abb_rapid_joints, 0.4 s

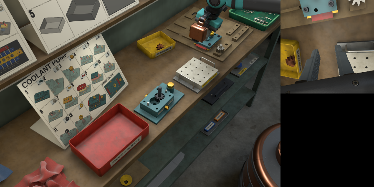R joints 6 0 98 -2 71 -82, 697 -70 130, 18 -5 -98, -96 21 -19, 30. Camera 455 1112 961, 30 -63 -72, -90 -43 -1
MoveAbsJ [5.6,0.1,98.0,-2.2,71.0,-82.4], vmax, fine, tool0;
g_MoveTo 30.0;

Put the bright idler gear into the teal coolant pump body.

MoveAbsJ [13.4,-2.3,100.5,0.2,81.2,-90.3], vmax, fine, tool0;
